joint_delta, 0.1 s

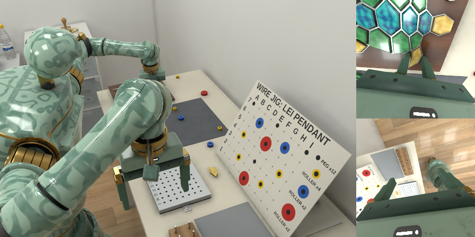R joints 167 68 -116 101 -130 157 -138, 419 -399 314, 0 1 -100, -97 -26 -1, 110. L joints -36 87 48 112 120 -105 -31, 416 486 29, 1 0 -100, 99 12 1, 30. Torso joints 190. Base. Camera 448 -880 812, 4 83 -56, 99 -9 -5

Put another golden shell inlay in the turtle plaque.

L500499501501500499501507 B500500500
